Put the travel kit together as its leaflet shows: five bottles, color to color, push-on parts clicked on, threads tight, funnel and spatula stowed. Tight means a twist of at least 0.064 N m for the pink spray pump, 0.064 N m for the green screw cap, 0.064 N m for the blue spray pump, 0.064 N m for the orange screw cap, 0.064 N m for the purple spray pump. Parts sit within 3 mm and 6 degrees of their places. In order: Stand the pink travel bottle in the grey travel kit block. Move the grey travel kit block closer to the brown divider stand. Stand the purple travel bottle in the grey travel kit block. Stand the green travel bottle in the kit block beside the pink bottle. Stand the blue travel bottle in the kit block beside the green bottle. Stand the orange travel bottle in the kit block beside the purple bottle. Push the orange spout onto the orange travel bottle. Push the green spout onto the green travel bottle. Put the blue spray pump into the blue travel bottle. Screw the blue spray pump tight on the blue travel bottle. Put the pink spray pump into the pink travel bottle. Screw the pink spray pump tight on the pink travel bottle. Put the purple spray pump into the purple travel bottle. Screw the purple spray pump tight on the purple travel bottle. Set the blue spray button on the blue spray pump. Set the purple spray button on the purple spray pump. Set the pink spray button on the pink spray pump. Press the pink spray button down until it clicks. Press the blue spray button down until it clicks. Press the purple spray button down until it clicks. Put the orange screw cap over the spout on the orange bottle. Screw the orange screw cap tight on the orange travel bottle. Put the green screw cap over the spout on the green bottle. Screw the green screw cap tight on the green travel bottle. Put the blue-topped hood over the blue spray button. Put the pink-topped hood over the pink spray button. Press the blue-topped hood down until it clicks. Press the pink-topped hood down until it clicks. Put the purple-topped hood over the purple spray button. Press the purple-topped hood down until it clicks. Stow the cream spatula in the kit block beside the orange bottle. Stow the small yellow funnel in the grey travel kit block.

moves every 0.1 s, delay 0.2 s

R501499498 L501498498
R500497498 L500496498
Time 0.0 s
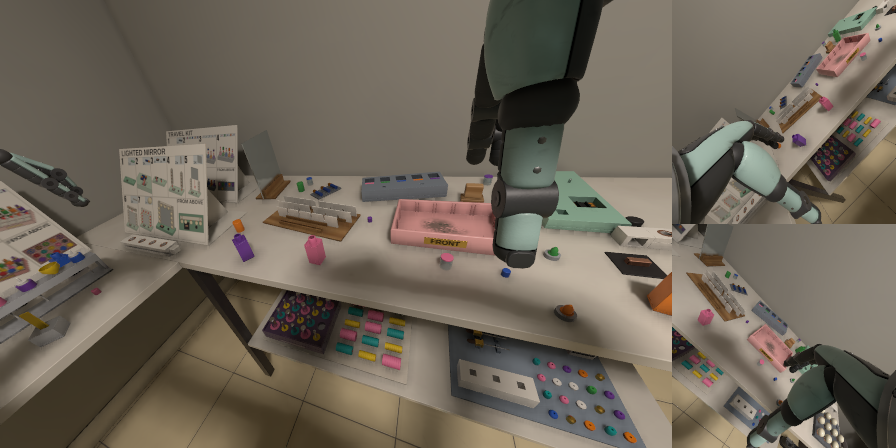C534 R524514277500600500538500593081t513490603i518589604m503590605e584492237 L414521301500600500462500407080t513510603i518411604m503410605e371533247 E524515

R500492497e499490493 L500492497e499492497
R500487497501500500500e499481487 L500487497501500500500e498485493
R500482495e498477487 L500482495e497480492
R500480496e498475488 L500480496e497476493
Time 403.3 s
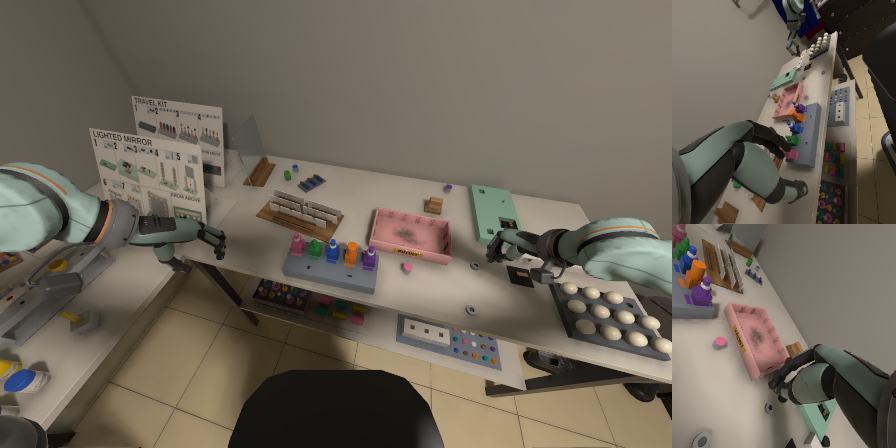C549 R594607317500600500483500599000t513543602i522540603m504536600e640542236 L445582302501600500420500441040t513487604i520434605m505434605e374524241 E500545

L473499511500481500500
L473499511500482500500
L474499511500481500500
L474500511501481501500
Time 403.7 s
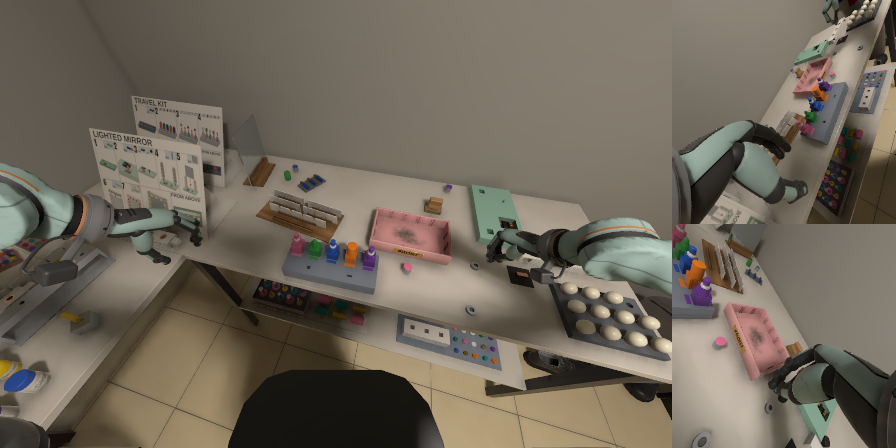C549 R594607317500600500483500599000t513543602i522540603m504536600e640542236 L433582308501600499440500420040t513487604i520434605m505434605e376517234 E500545

L473505512501482501500
Ri501499500 L474510511500482501500
L477519510500483500500
L480530508500486500500
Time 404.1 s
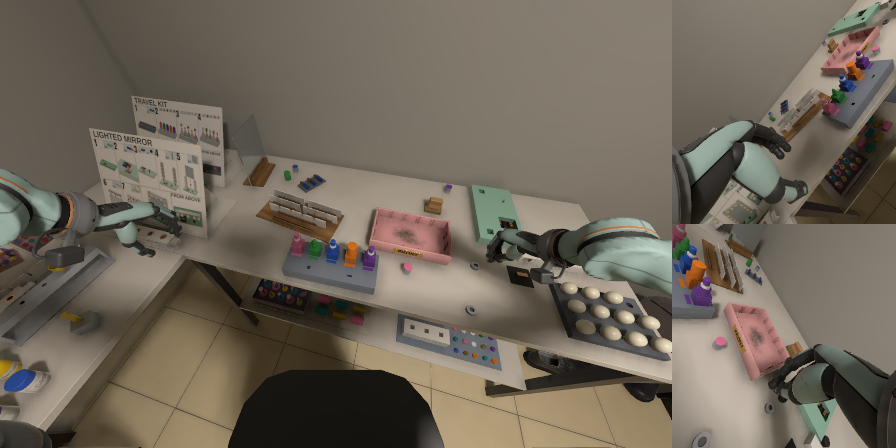C549 R594607317500600500483500599000t513543602i522540603m504536600e640542236 L421584313501600500465500406040t513487604i520434605m505434605e378514232 E500545

Ri501500500 L487536505500491501500
L495538501
L499532499501499500500
L500522499
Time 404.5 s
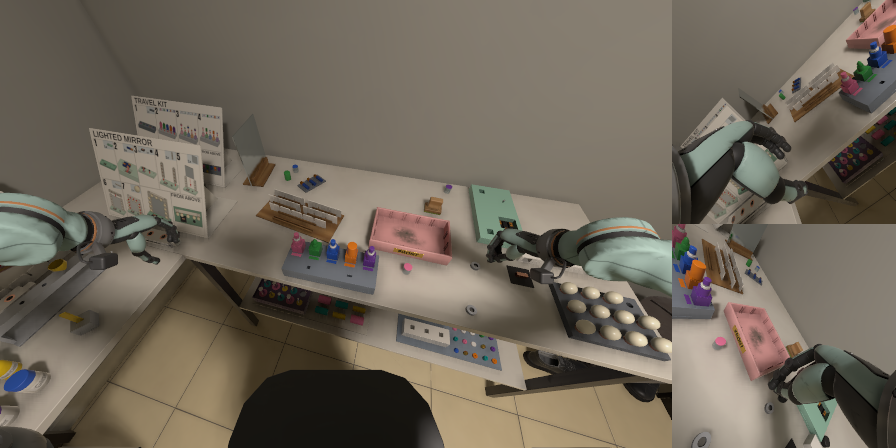C549 R594607317500600500483500599000t513543602i522540603m504536600e640542236 L414601317501600499482499402040t513487604i520434605m505434605e374523238 E500545

L500511499
hold
hold
hold
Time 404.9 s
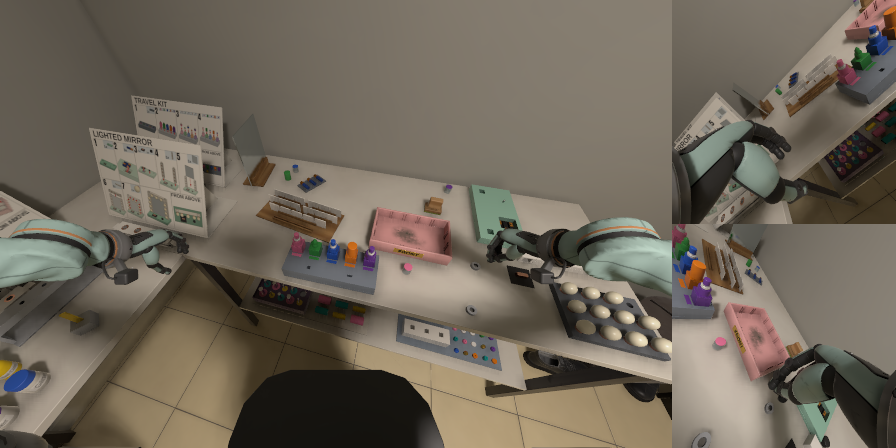C549 R594607317500600500483500599000t513543602i522540603m504536600e640542236 L414607317501600500483500401040t513487604i520434605m505434605e373528240 E500545

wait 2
R501499500m500505503
hold
R500499499
hold
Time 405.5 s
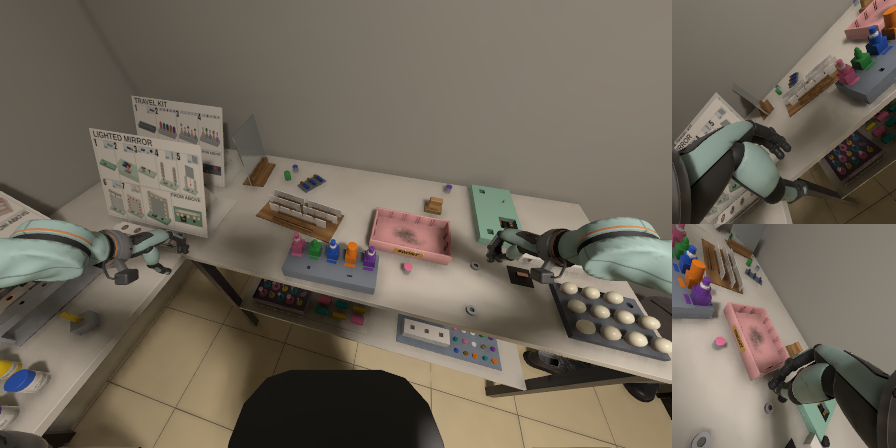C549 R594607317500600500483500599000t513543602i522540603m504536600e640542236 L414607317501600500483500401040t513487604i520434605m505434605e373528240 E500545

hold
B500500498
Rt495493502 B500503492
B501507481
B502511470
L498500499 B502514460
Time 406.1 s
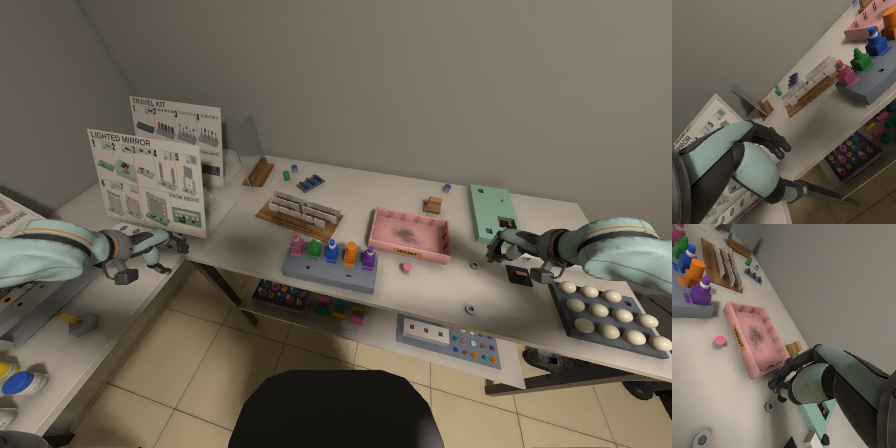C549 R594607317500600500483500599000t513543602i522540603m504536600e639542236 L414607317501600500483500401040t513487604i520434605m505434605e372528240 E500545

B503517451
B504521442
B504523435
Rm499505503 B505524430
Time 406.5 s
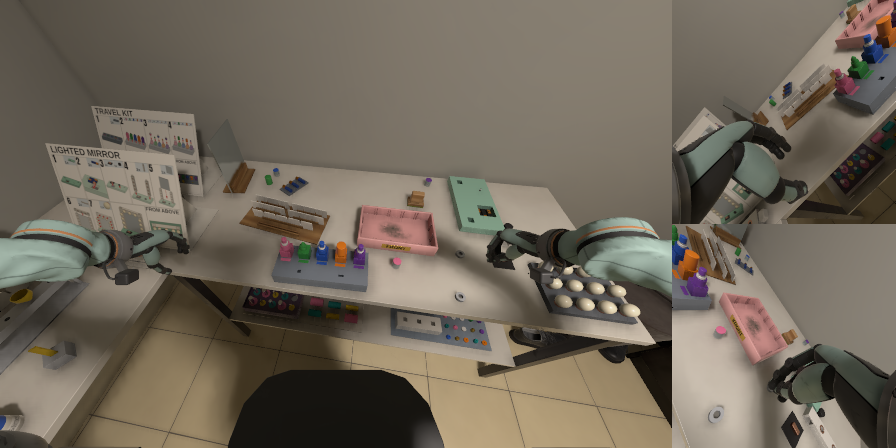C549 R594607317500600500483500599000t513543603i522540603m504536600e639543236 L414607317501600500483500401040t513487604i520434605m505434605e372528240 E500545

B505526427
B505527425
B505527424
B506526425
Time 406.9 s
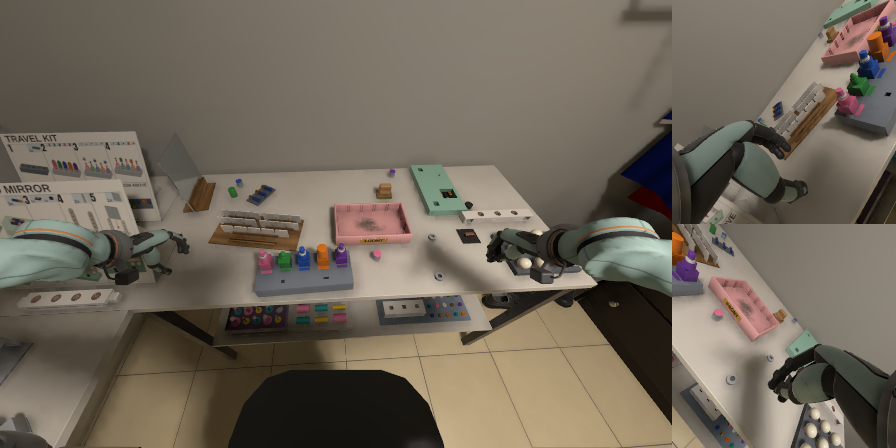C549 R594607317500600500483500599000t513543603i522540603m504536600e640543236 L414607317501600500483500401040t513487604i520434605m505434605e373528241 E500545

B505525428
B504524432
B504522439
B504519446
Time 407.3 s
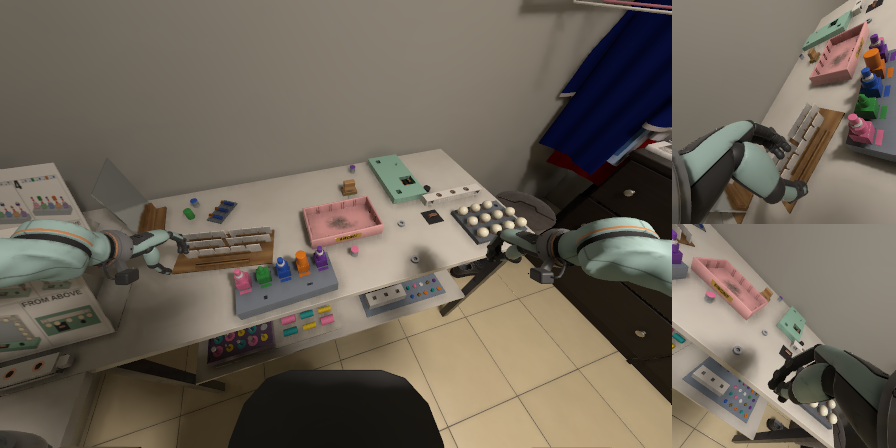C549 R594607317500600500483500599000t513543603i522540603m504536600e640543236 L414607317501600500483500401040t513487604i520434605m505434605e373528241 E500545

B503516454
B502512464
B501509475
B501505486
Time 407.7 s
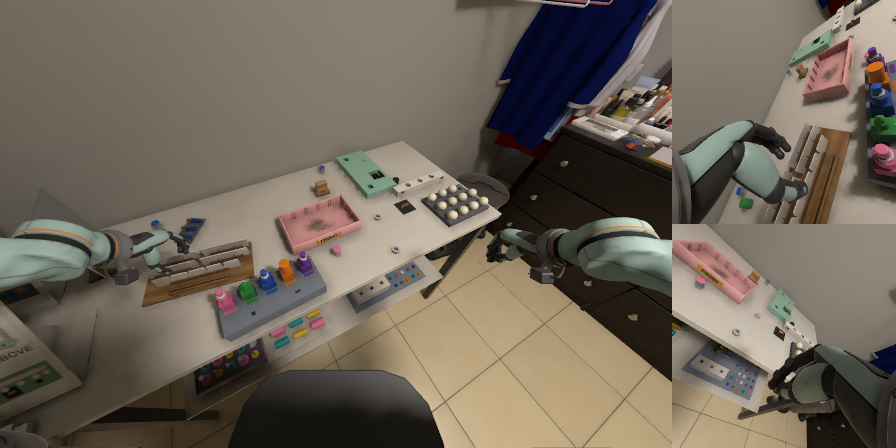C549 R594607317500600500483500599000t513543603i522540603m504536600e640543236 L414607317501600500483500401040t513487604i520434605m505434605e373528240 E500545

hold
hold
L493501503500497500500 B500500500
L483504508500493500500
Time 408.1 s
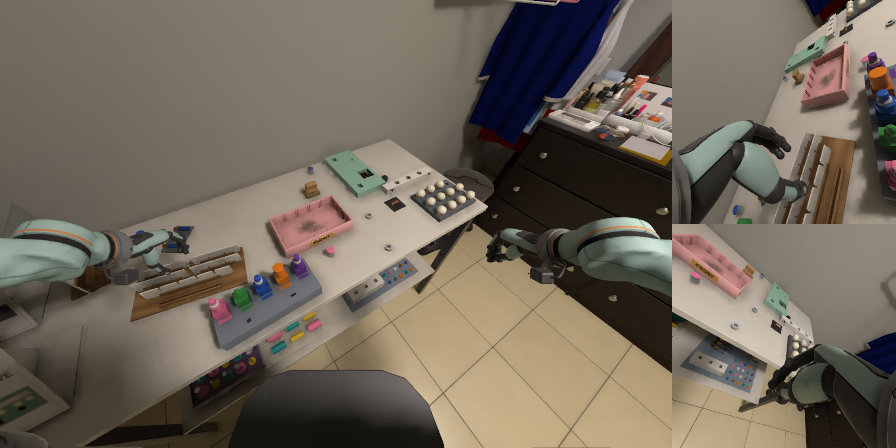C549 R594607317500600500483500599000t513543603i522540603m504536600e640542236 L414607317501600500483500401040t513487604i520434605m505434605e373528240 E500545

L472507513500489500500
L464509518500486500500
L460510520501484500500
L457511521501483501500
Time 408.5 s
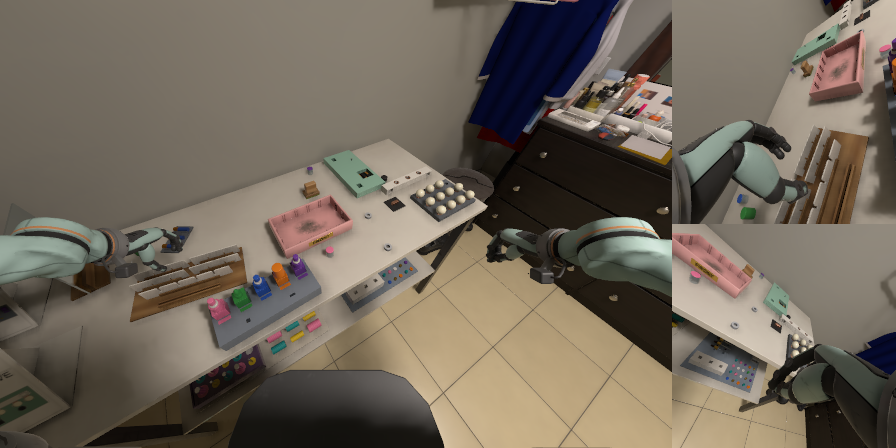C549 R594607317500600500483500599000t513543603i522540603m504536600e640543236 L407609320501600500493500400040t513487604i520434605m505434605e372530241 E500545

L456511522500483501500
L456511522500482501500
L455511522501482501500
L455511522501482501500
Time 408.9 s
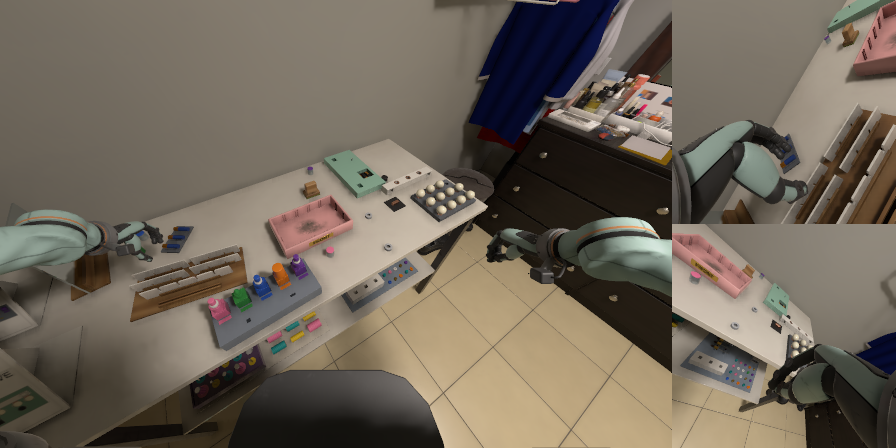C549 R594607317500600500483500599000t513543603i522540603m504536600e640542236 L388615330501600500518499402040t513487604i520434605m505434605e371537244 E500545

L456511522500482501500
L456511522500482501500
L456512522501483502500
L457512522501483502500
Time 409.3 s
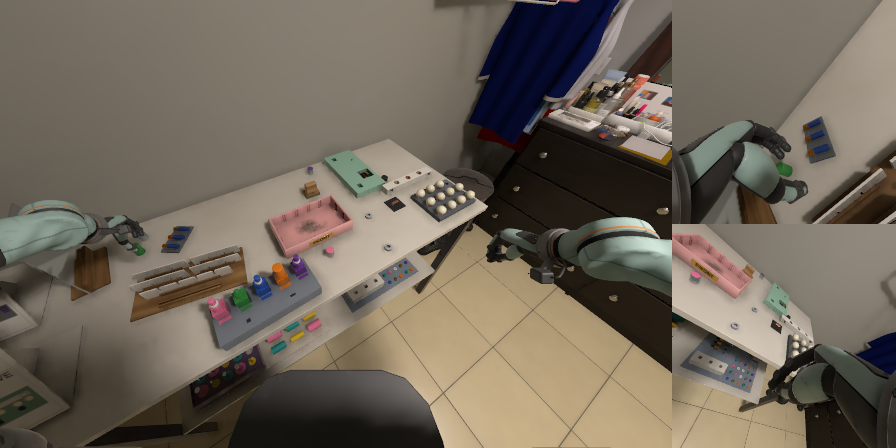C549 R594607317500600500483500599000t513543603i522540603m504536600e640542236 L368621340501600500544499410040t513487604i520434605m505434605e371548251 E500545

L464514518500485501500
L474516513500489501500
L486515507501494501500
L495513502
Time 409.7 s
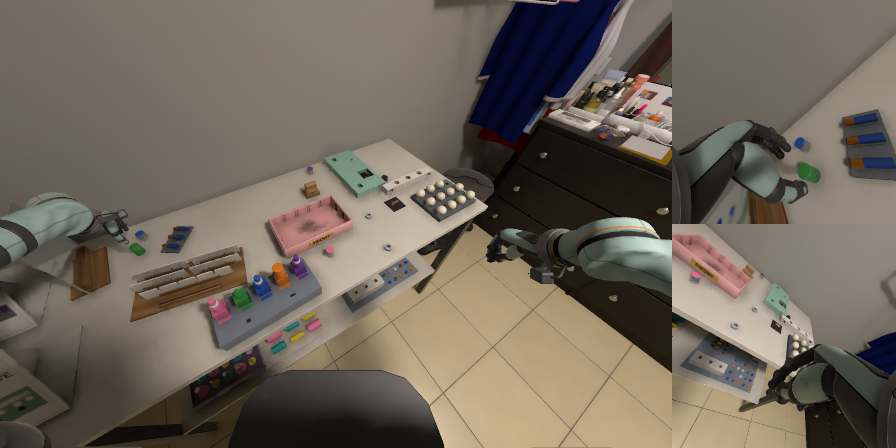C549 R594607317500600500483500599000t513543603i522540603m504536600e640542236 L349628350501600499566499425040t513487604i520434605m505434605e377562264 E500545

L499508499
hold
L501499499500500501500
hold
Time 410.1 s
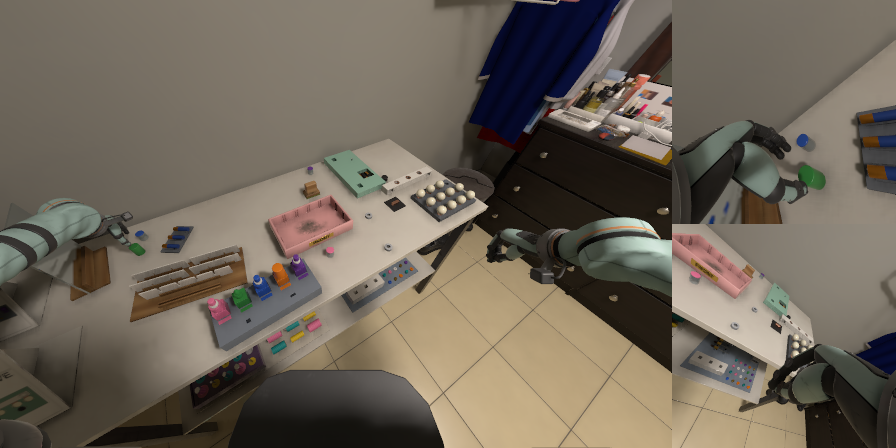C549 R594607317500600500483500599000t513543603i522540603m504536600e640542236 L346633352501600500569500427040t513487604i520434605m505434605e378565266 E500545

Rt495493501 L500498500
hold
hold
hold
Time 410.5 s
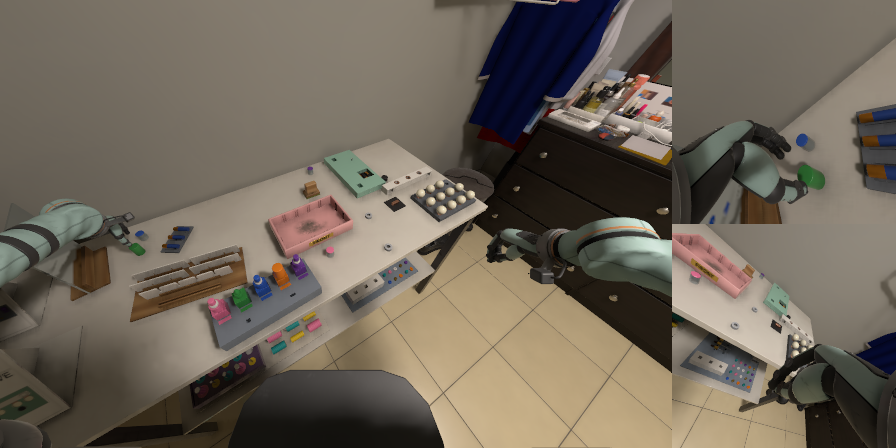C549 R594607317500600500483500599000t513543602i522540603m504536600e640542236 L346634352500600500569500427040t513487604i520434605m505434605e379565266 E500545

L500505498
L499512498
L499515498
L500516499
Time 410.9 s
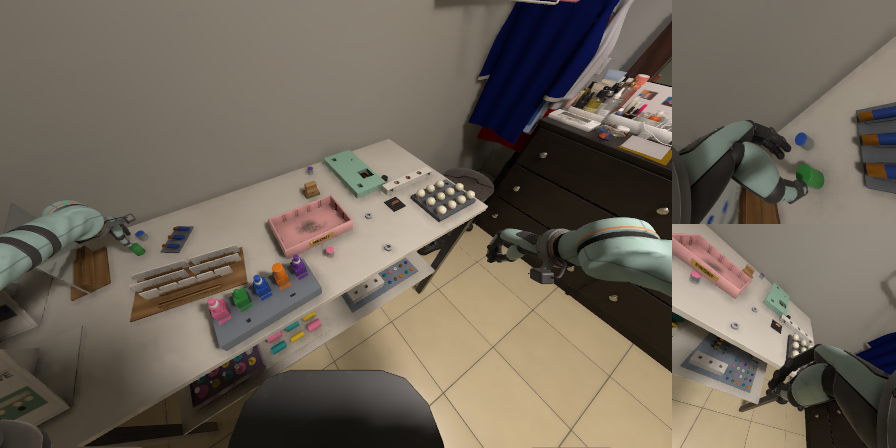C549 R594607317500600500483500599000t513543602i522540603m504536600e640542236 L346636352500600500569500427040t513487604i520434605m505434605e379566266 E500545

L500515499
L501511499
L501505499
hold
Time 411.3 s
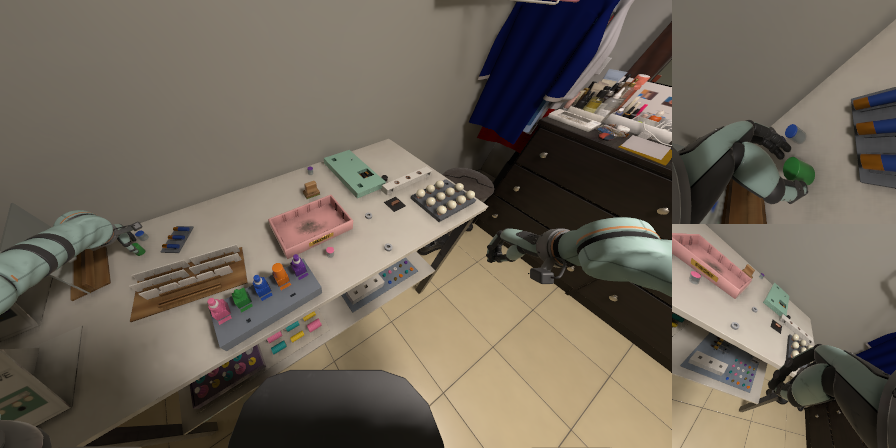C549 R594607317500600500483500599000t513543602i522540603m504536600e640542236 L346643351500600500569500427040t513487604i520434605m505434605e381571268 E500545

Ri502500500
Lt500496500i500502500m500502500
Lt500494500i500504500m500505500
Rt494493502
Lt500496500i500504500m500505500
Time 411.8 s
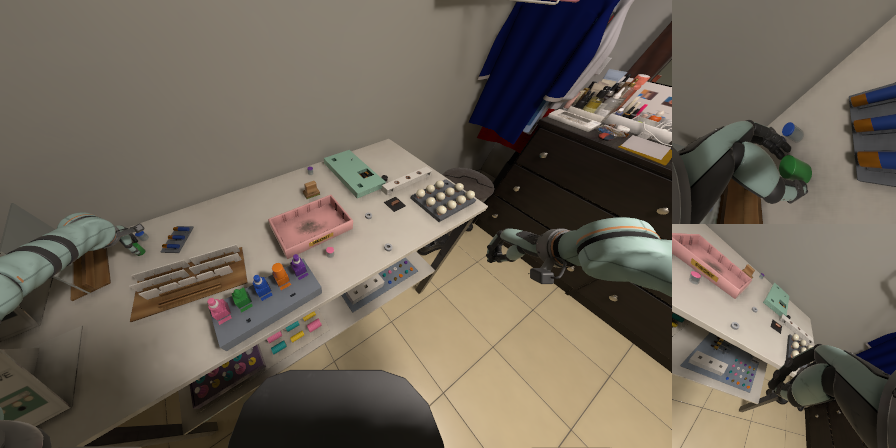C549 R594607317500600500483500599000t513543602i522540603m504536600e640542236 L346644351500600500569500427038t513485604i520435605m505435605e382572268 E500545

Lt500496500i500504500m500505500
Lt500496500
Lt500496500i500503500m500505500
Lt500496500i500503501m500505500
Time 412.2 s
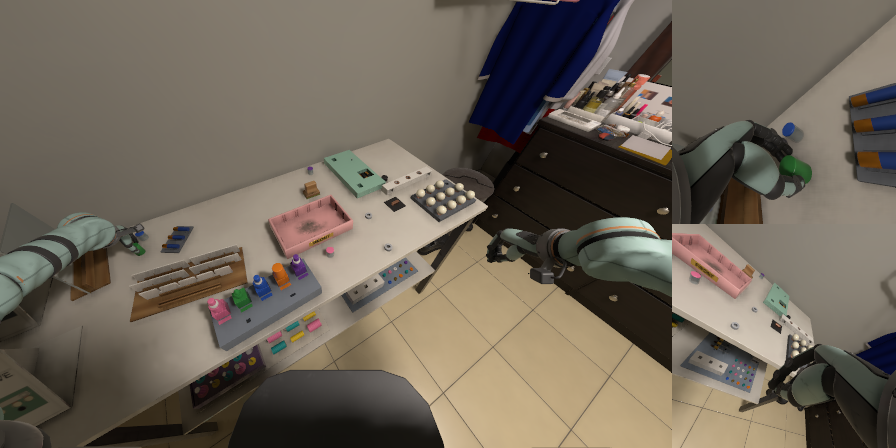C549 R594607317500600500483500599000t513543602i522540603m504536600e640542236 L346644351500600500569500427025t513479604i520441605m505442605e382572268 E500545

Lt500501500i500503501m500499500
Li500504501m500499500
Li500506500
Li500507500
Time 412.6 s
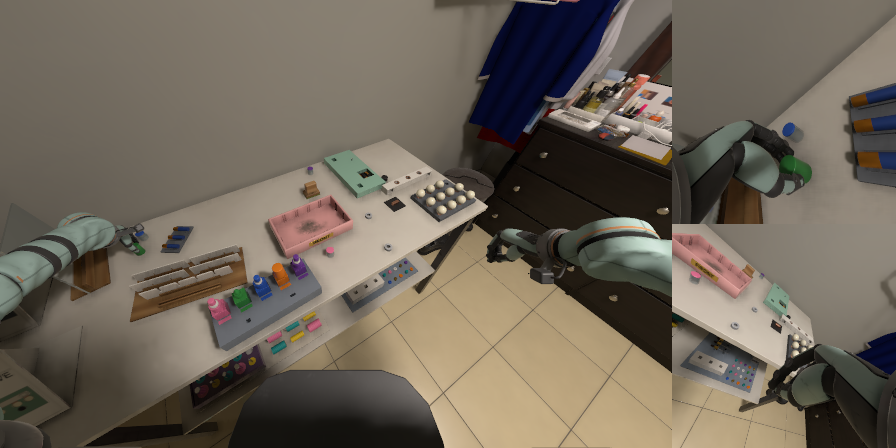C549 R594607317500600500483500599000t513543602i522540603m504536600e640542236 L346644351500600500569500427024t513479605i520444606m505442605e382572269 E500545

Lt500496499i500503499m500501499
Rt495493502 Lt501491498i499502499m500503499
Lt501488498i499503499m500504499
Lt501490498i499504498
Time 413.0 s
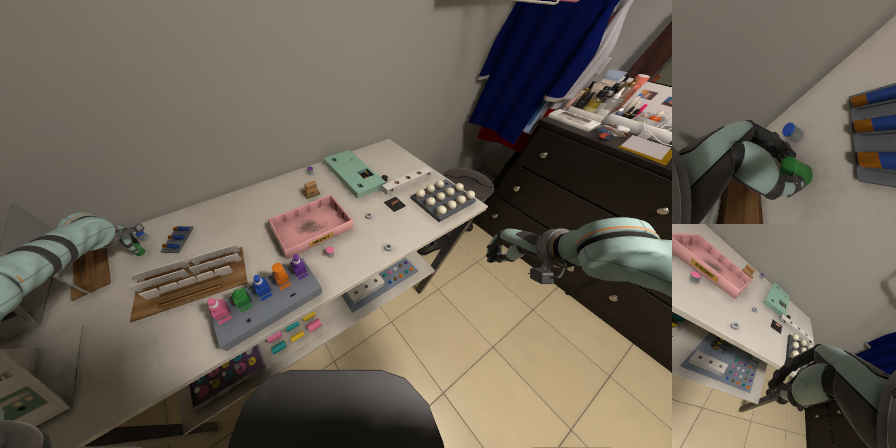C549 R594607317500600500483500599000t513543602i522540603m504536600e640542236 L346644351500600500569500427023t513480605i521447606m505443605e382572268 E500545

Lt501492498i499506498
hold
hold
L500491499
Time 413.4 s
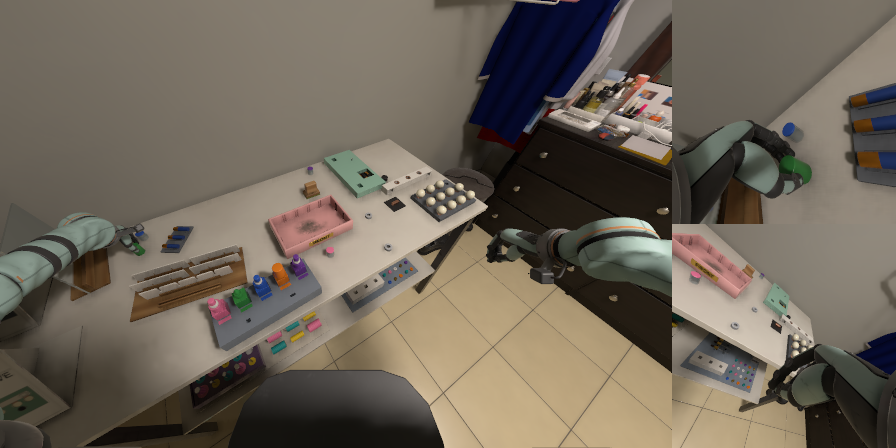C549 R594607317500600500483500599000t513543602i522540603m504536600e640542236 L346644351500600500569500427020t513478604i520446606m505443605e382572268 E500545

L500482499
L500474499
L500468499e492479495
L501466499
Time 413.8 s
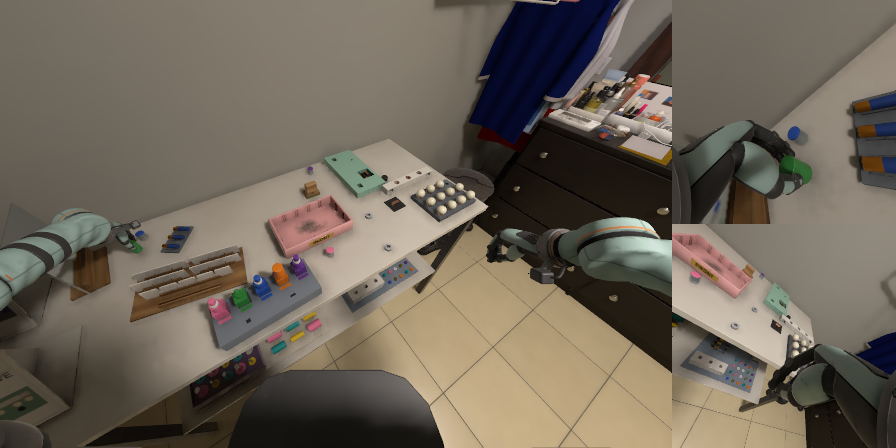C549 R594607317500600500483500599000t513543602i522540603m504536600e640542236 L346639351500600500569500427020t513478604i520446606m505444605e381570267 E500545

L501468498
L500475499
L500483499
L500491499
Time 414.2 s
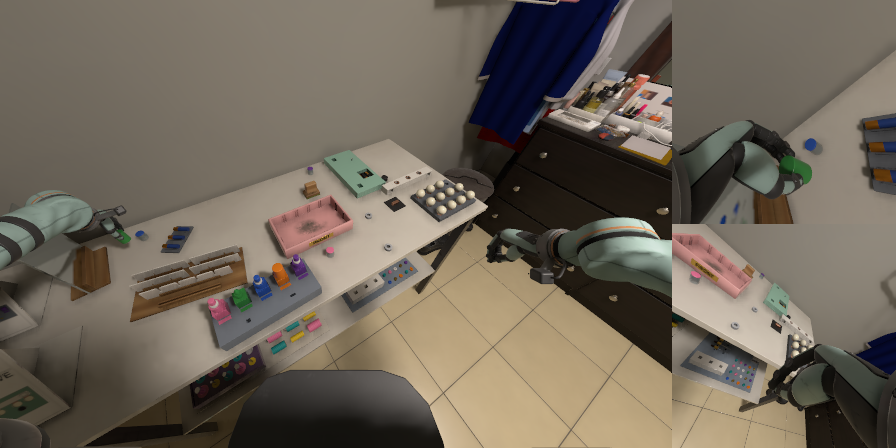C549 R594607317500600500483500599000t513543602i522540603m504536600e640542236 L346626351500600500569500427020t513478604i520446606m505444605e377561265 E500545

hold
L501498499
hold
L500498499
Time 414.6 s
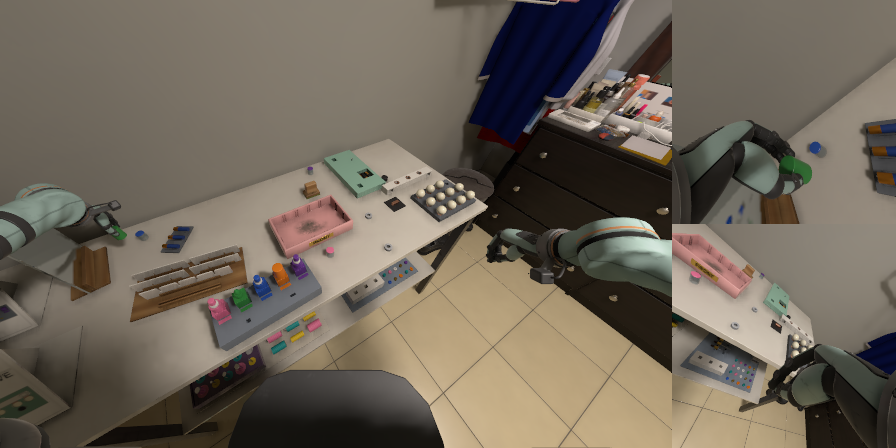C549 R594607317500600500483500599000t513543602i522540603m504536600e640542236 L346623351500600500569500427020t513478604i520446606m505444605e376559264 E500545

R500492498e499489501 L500492499e501501500
R500484498e498477502 L501483499e502498498
R501477498501500500500m499505504e498471501 L500477499e503494497
R501476498e499474500 L500477498e504494498
